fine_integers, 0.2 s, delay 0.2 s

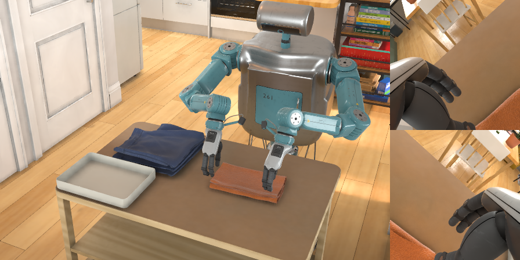R 669 -76 891, -9 4 -100, 100 -1 -9, 45, tips 15 17 124, 21 77 126, 4 77 125. L 668 127 891, -9 -4 -99, -100 1 9, 45, tips 15 -17 125, 21 -77 125, 4 -77 126. Base. Camera 2034 478 1829, -80 -37 -47, -42 91 0
66919,-7639,89118,-21638,-21460,487,4479,1481,1710,12428,2133,7691,12552,361,7688,12538,66794,12686,89137,21495,-21590,-502,4478,1461,-1720,12462,2089,-7675,12541,357,-7722,12583,0,0,0

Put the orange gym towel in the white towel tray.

65353,-7383,87070,-21741,-21550,966,4577,1496,1673,12428,2130,7731,12549,366,7730,12534,64778,12688,86992,21566,-21644,-902,4581,1474,-1639,12461,2084,-7680,12536,361,-7769,12578,-10,0,0
